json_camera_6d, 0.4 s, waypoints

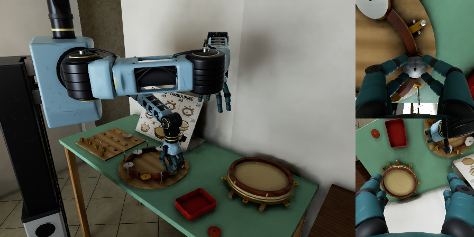R 136 -59 894, 0 92 38, -46 -34 82, 112, tips 19 -66 131, 19 66 131, -19 66 131, -19 -66 131. L -25 216 1050, 0 92 38, 74 26 -62, 24, tips 19 21 130, 19 -20 130, -19 -19 130, -19 20 130. Base. Camera 651, 0 -92 -38
{"right": {"position": [0.136, -0.059, 0.894], "rotation": [-0.886, 0.176, -0.428, -0.463, -0.337, 0.820], "gripper": 0.112, "thumb": [0.019, -0.066, 0.131], "index": [0.019, 0.066, 0.131], "middle": [-0.019, 0.066, 0.131], "ring": [-0.019, -0.066, 0.131]}, "left": {"position": [-0.025, 0.216, 1.050], "rotation": [0.669, -0.284, 0.687, 0.743, 0.255, -0.618], "gripper": 0.024, "thumb": [0.019, 0.021, 0.130], "index": [0.019, -0.020, 0.130], "middle": [-0.019, -0.019, 0.130], "ring": [-0.019, 0.020, 0.130]}, "base": [0.000, 0.000, 0.000]}

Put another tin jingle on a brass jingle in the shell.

{"right": {"position": [0.136, -0.059, 0.894], "rotation": [-0.886, 0.177, -0.428, -0.463, -0.337, 0.820], "gripper": 0.112, "thumb": [0.019, -0.066, 0.131], "index": [0.019, 0.066, 0.131], "middle": [-0.019, 0.066, 0.131], "ring": [-0.019, -0.066, 0.131]}, "left": {"position": [-0.026, 0.225, 1.054], "rotation": [0.670, -0.285, 0.686, 0.743, 0.254, -0.620], "gripper": 0.009, "thumb": [0.019, 0.014, 0.128], "index": [0.021, -0.005, 0.125], "middle": [-0.017, -0.008, 0.127], "ring": [-0.017, 0.004, 0.124]}, "base": [0.000, 0.000, 0.000]}
